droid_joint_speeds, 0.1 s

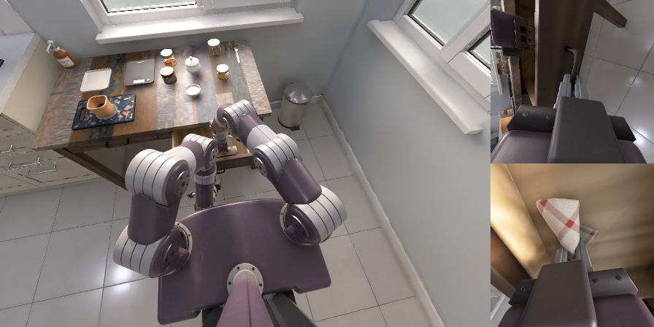R joints -24 76 8 64 0 32 -66, 512 12 660, 1 0 -100, 100 0 1, 17. L joints -29 52 66 88 15 -81 -75, 382 76 680, 81 -16 -57, -58 -1 -82, 10. Torso joints 648. Base. Camera 5 -11 1503, 44 -8 -89, -18 -98 0

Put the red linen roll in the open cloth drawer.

[0.00, 0.00, 0.00, 0.00, 0.00, 0.00, 0.00, 0.90, 0.00, 0.00, 0.00, 0.00, 0.00, 0.00, 0.00, 0.99, 0.000, 0.000, 0.000, 0.00]
